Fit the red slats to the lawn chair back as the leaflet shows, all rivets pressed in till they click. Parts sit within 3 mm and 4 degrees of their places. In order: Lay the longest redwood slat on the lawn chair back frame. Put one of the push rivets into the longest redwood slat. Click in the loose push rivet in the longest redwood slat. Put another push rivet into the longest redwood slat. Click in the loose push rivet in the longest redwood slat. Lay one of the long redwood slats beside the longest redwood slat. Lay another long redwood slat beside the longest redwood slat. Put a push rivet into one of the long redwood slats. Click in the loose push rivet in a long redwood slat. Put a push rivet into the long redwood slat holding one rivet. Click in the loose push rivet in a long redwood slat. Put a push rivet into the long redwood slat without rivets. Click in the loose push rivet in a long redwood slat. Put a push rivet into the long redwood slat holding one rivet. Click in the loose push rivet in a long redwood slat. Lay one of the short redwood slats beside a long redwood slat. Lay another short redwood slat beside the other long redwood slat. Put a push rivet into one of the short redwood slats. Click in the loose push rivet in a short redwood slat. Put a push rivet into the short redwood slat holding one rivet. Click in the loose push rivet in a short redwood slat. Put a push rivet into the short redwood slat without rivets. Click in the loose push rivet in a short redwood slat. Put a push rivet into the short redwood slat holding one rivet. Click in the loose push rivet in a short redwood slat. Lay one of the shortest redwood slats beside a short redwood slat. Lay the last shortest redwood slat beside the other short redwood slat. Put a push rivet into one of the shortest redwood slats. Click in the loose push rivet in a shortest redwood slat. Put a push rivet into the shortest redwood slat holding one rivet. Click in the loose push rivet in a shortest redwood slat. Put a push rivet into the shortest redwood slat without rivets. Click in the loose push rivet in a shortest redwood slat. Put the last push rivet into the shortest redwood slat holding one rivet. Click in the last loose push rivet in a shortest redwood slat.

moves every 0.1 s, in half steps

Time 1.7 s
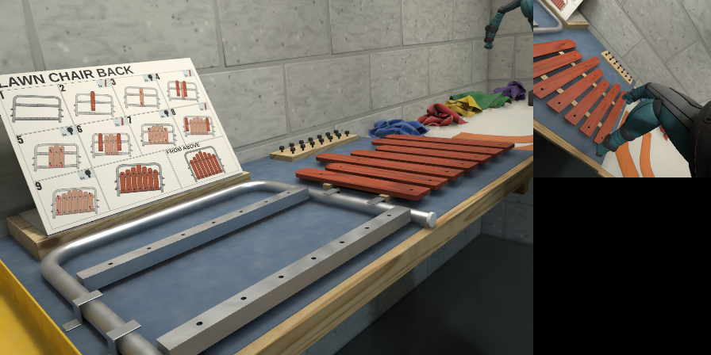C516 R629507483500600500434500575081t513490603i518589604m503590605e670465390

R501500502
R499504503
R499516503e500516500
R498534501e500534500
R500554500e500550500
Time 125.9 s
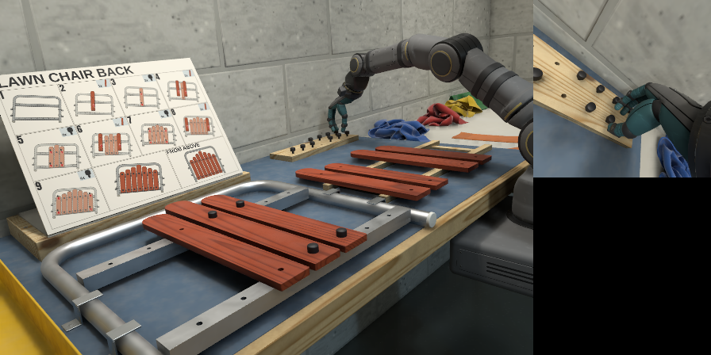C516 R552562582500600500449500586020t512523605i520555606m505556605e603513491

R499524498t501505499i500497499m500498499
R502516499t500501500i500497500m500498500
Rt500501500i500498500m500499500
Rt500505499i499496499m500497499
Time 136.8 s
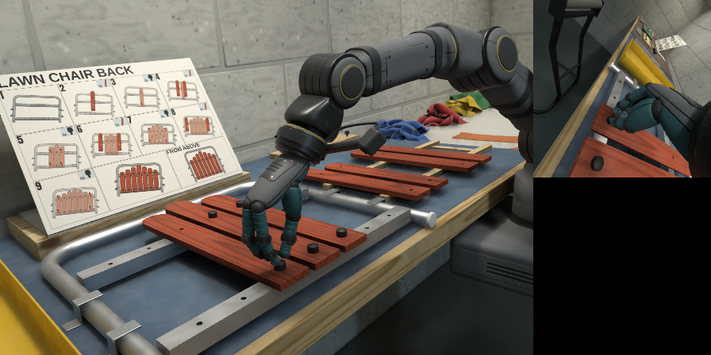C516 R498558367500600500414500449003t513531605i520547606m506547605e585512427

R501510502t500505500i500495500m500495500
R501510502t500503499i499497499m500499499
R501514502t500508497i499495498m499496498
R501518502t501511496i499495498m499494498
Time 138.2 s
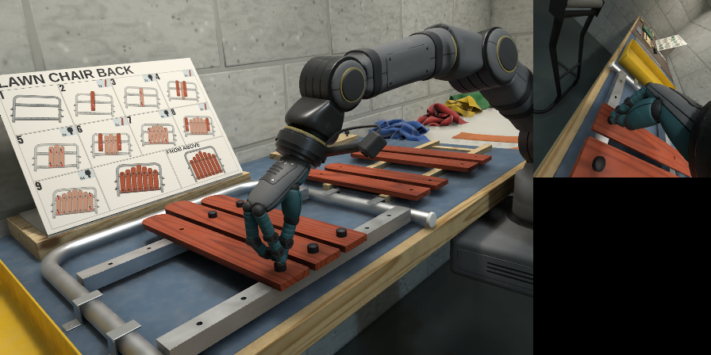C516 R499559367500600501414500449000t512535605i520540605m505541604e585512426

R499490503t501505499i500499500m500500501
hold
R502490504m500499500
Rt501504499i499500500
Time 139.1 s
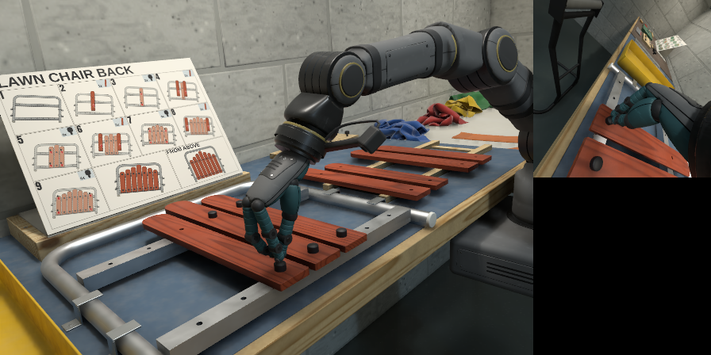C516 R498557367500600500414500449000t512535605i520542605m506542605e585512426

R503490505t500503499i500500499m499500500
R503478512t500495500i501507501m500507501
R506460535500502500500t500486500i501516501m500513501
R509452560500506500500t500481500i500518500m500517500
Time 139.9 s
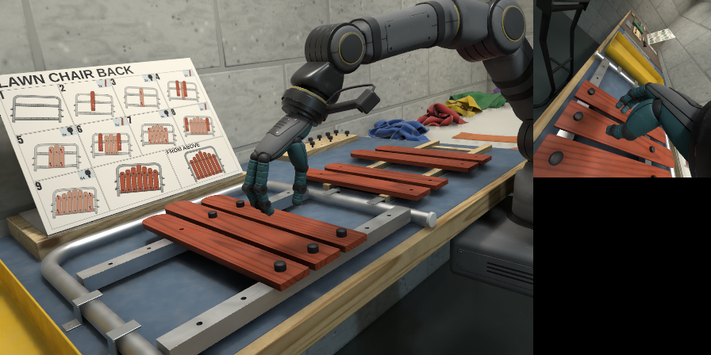C516 R502549388499600500410499455033t512516605i520562605m506562606e593501437

R523496644501518502500
R523498644501520502500
R523500644500520500500
R523500644500520500500
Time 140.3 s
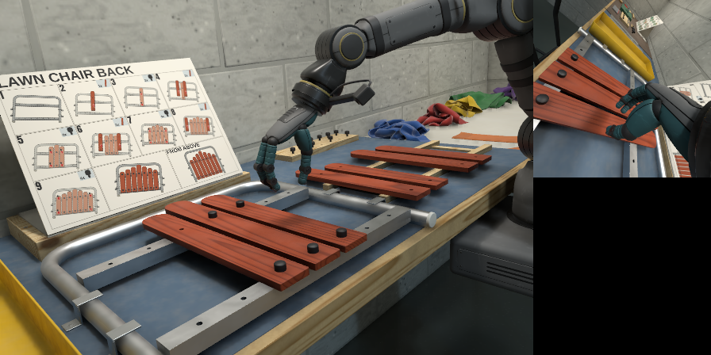C516 R505548411498600500406498465034t512516605i520562605m506563606e603493445

R523500644500520500500
R523498644501522502500
R523498644501522502500
R525498644501522502500
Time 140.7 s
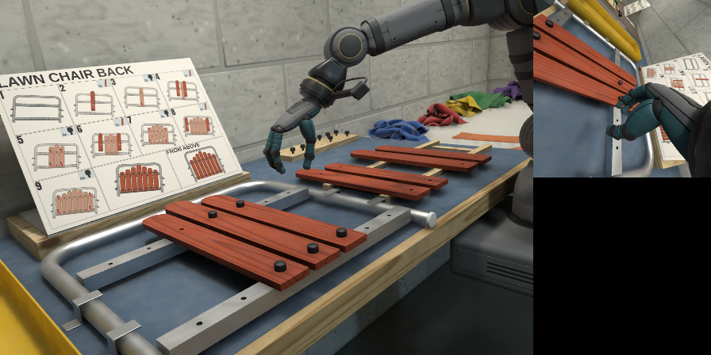C516 R509548434497600501403497477034t512516605i520562605m506563606e611490449

R523498644500524500500
R523498644500524500500
R522500643500526500500
R523500644501526502500
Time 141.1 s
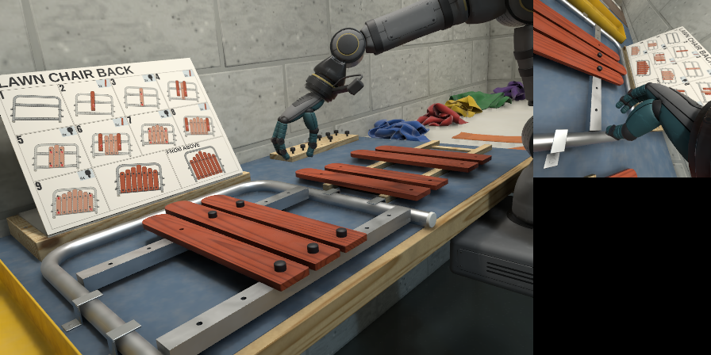C516 R512548457496600501401497490034t512516605i520562605m506563606e616489452

R524500642501528502500
R525500644501528502500
R525498644501528502500
R523498644501528502500
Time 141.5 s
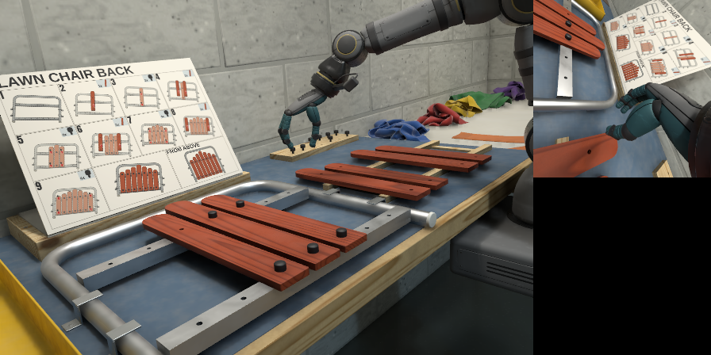C516 R516548480496600502400495506034t512516605i520562605m506563606e617489455

R523500644501530502500
R522500643501532502500
R522500643501532502500
R523500644501532502500
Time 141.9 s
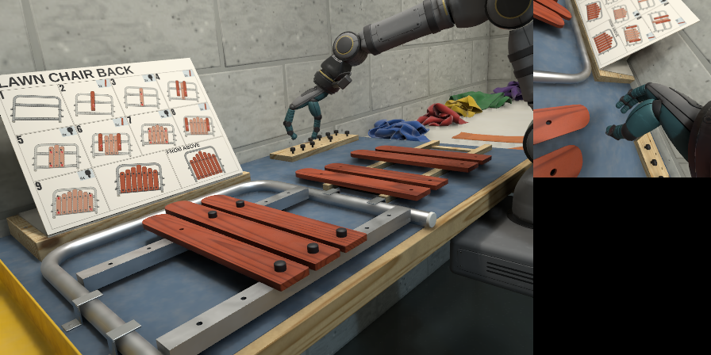C516 R519548503495600503403495523034t512516605i520562605m506563606e615490459

R523498644502532504500
R522500643502534504500
R524498642502536504500
R524500642501536502500
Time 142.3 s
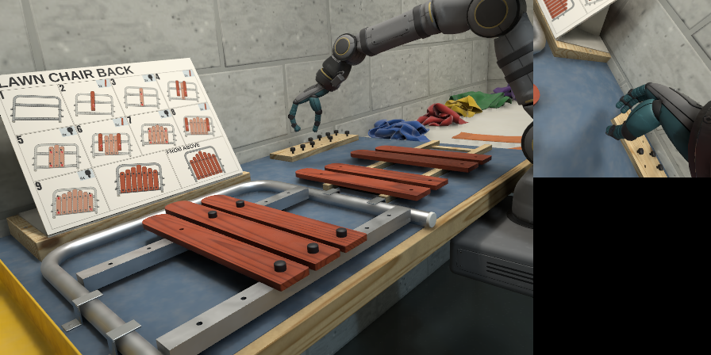C516 R523548526494600504409493541034t512516605i520562605m506563606e611493466

R525500644501536502500
R522500643502536504500
R522500643502538504500
R521502641502538504500
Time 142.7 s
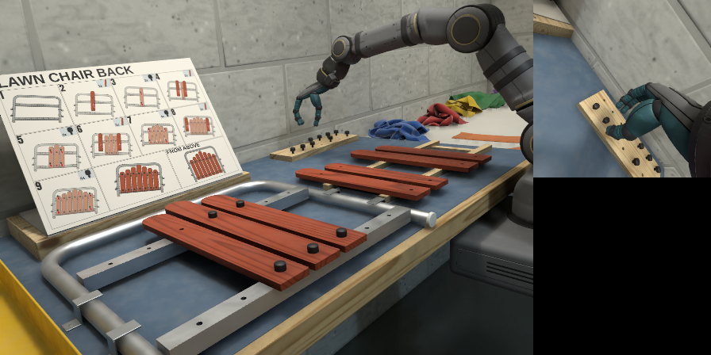C516 R526548549494600505419492559034t512516605i520562605m506563606e605499475

R524510642502540504500
R521522636502538504500
R519540617502534504500
R513554591504526503500
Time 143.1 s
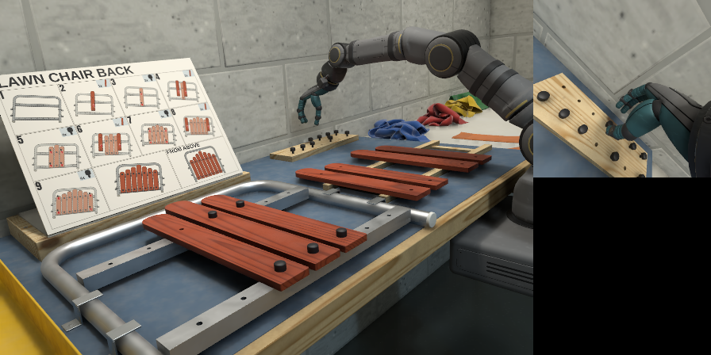C516 R529551569494600506432491572034t512516605i520562605m506563606e599510486

R510554557503518501500
R506544531
R502526514
hold
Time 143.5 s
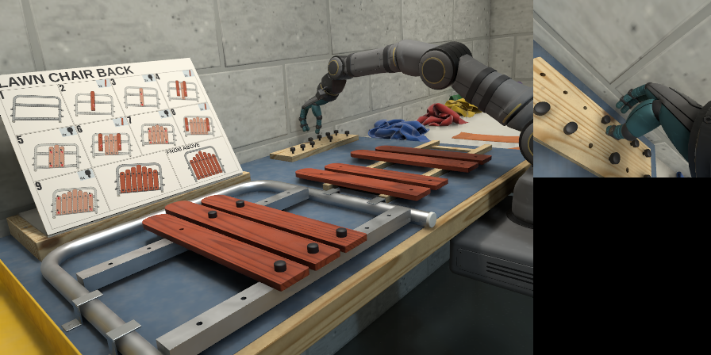C516 R531559576494600508438490577034t512516605i520562605m506563606e597516490

R501504502
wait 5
R500500500
hold
hold
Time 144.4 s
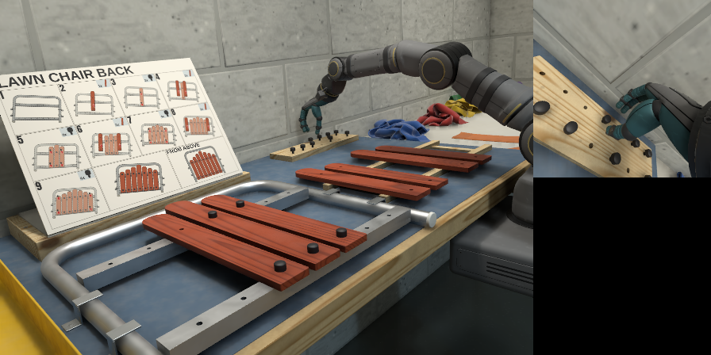C516 R530560576494599508438490577034t512516605i520562605m506563606e597516490

R496512497t500508499i500495500m500493499
R493524495499500503500t500514499i500489500m500488499
R494534496t500512500i500488500m500488500
R495534498t500503500i500499500m500499500
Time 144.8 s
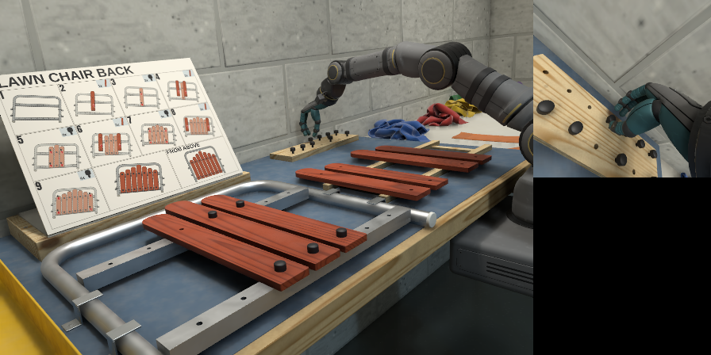C516 R530562576493599508438490577018t512524604i520556605m506555605e597516490

R498524501t501506498i500498499m500497499
R498514501t500502500i500497500m500497500
R500506500t500503499i500496499m500496499
Rt500505499i499496499m500496499
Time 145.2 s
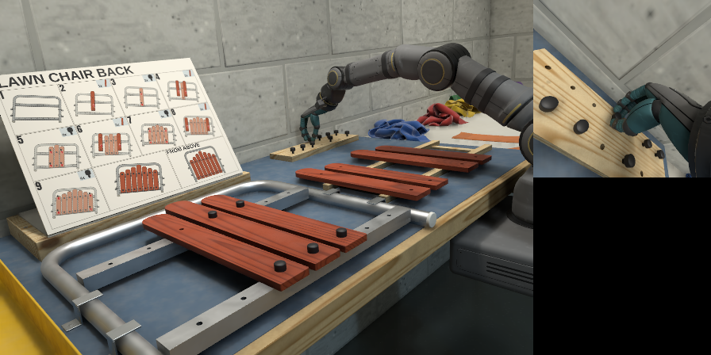C516 R529566576493599508438489577010t513528604i520551605m506551605e596517490

Rt501510497i499496499m499496498
hold
Rm500496498
Rm500495498
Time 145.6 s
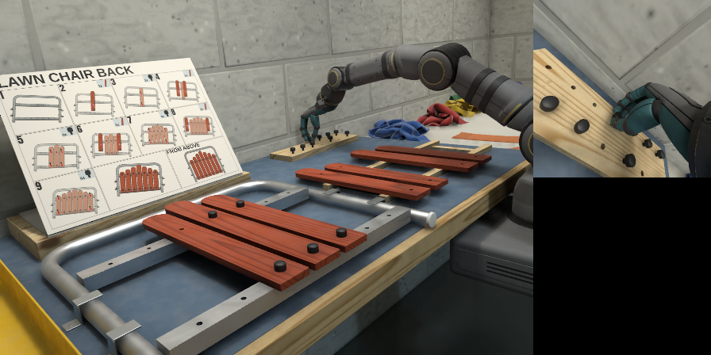C516 R529566576493599508438489577008t513530604i520551605m505551605e596517490

Ri499496498
R501500502
R501490502
R501476502
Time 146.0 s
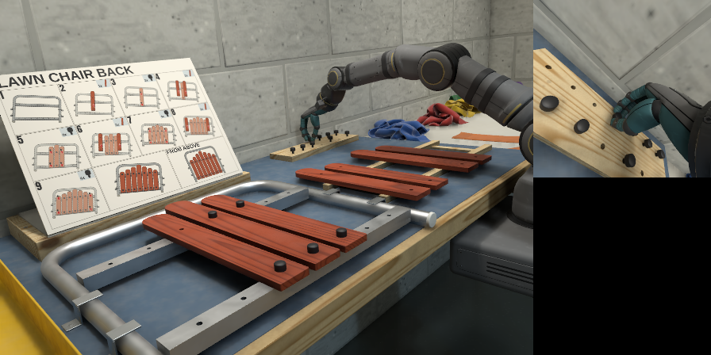C516 R529566576493599508438490577008t513530604i519550605m505550605e596517490

R501458502t500507498i500497500m500496499
R500440500t500506498i500498500m500497499
R504426498
R505420496i500497499
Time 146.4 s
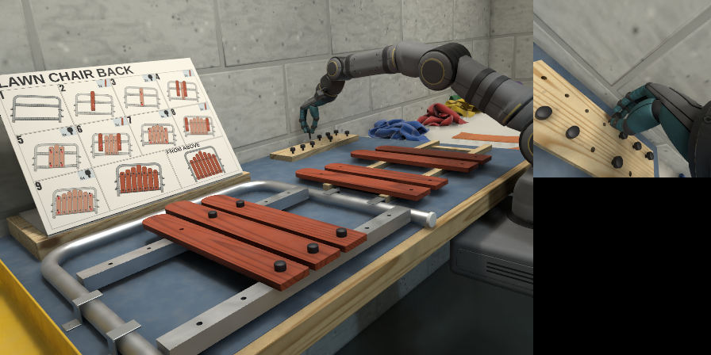C516 R529558576493599508438489577009t513529604i520551605m505551605e597517490

R505438496
R504464498
hold
hold
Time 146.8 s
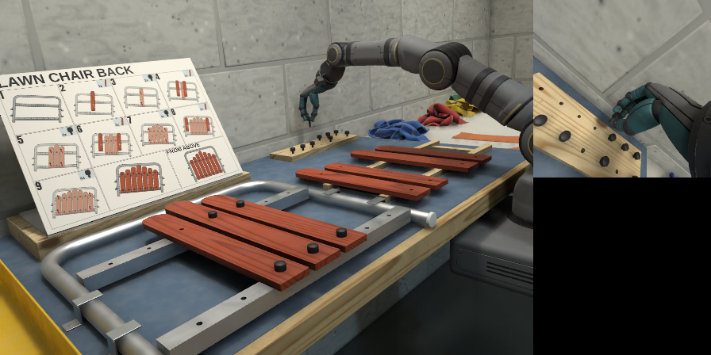C516 R530550575493599508438489577009t513529604i520550605m505551605e597517490

hold
R502496490
R506494475500496500500
R509490445500490500500
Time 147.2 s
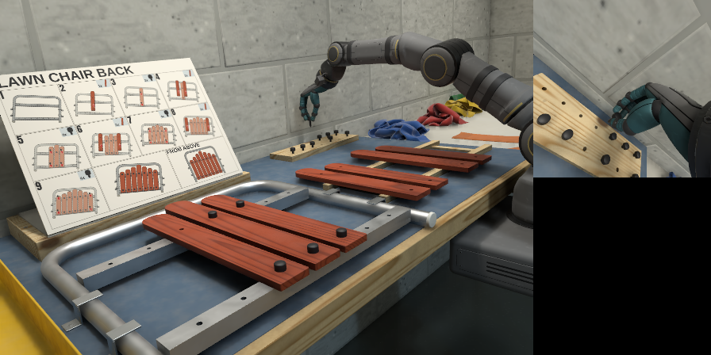C516 R530549573493599508437489577009t513529604i520550605m505551605e598515489

R510490415500486500500
R509492385500480500500
R507496366500476500500t500507498m500496498
R499498354499474498500t500508497i499497499m500495498
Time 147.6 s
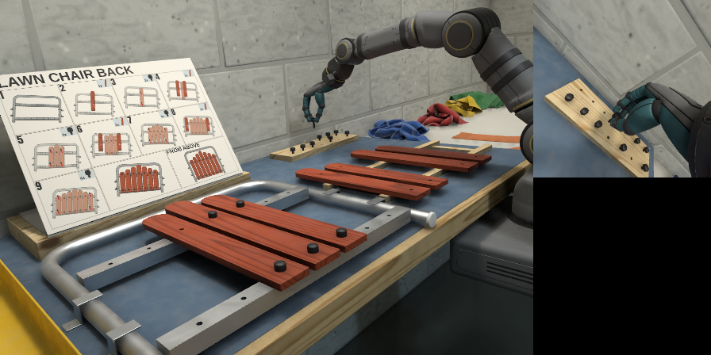C516 R531548555491599508429489569008t513529604i520550605m505551605e604501477

R491500351499472498500t500509497i499496499
R480500352499472498500
R473500356499472498500
R462500356499472498500
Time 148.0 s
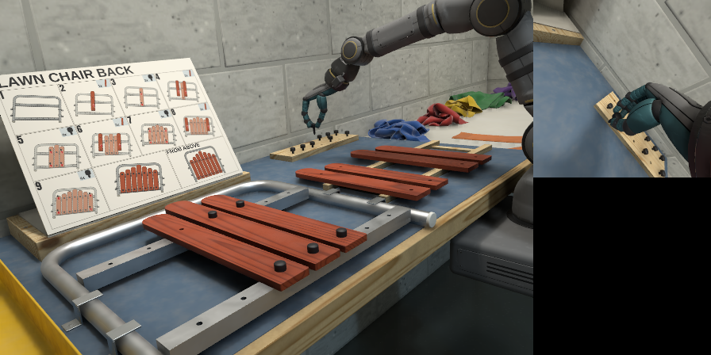C516 R528548531491599507419489558008t513530604i520550605m506551605e612492465

R457500359499472498500
R449500361499470498500t500506498i499498499m500496498
R444500365497470499500
R438500366497470499500
